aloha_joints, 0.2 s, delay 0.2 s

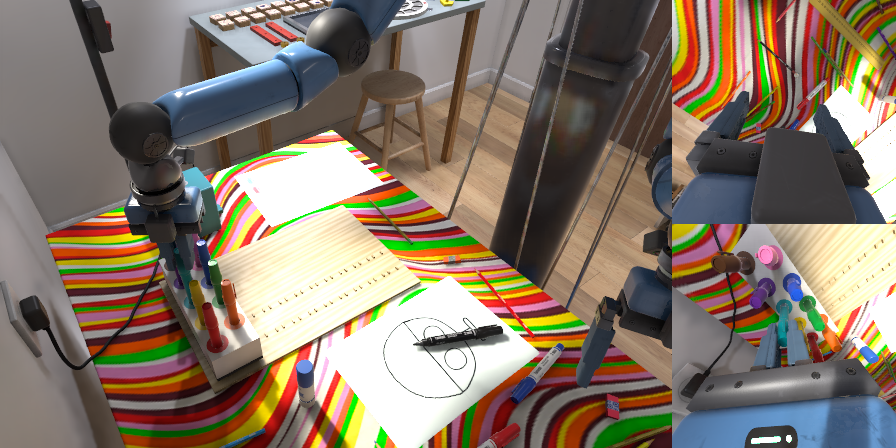R joints 9 42 50 0 -91 -52, 661 -309 167, 0 0 -100, -68 73 0, 15. L joints 7 6 119 -3 -104 7, 507 281 248, 34 9 -94, 26 -97 0, 94. Torso joints 751. Base. Camera 905 205 711, -57 -47 -67, -64 77 0
[0.129, 0.099, 2.077, -0.047, -1.823, 0.115, 1.00, 0.160, 0.728, 0.871, 0.000, -1.597, -0.907, 0.16, 0.751, 0.000, 0.000, 0.000]

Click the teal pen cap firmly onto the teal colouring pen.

[0.061, 0.001, 2.118, 0.025, -1.703, 0.064, 0.57, 0.158, 0.709, 1.014, 0.000, -1.720, -0.905, 0.00, 0.751, 0.000, 0.000, 0.000]
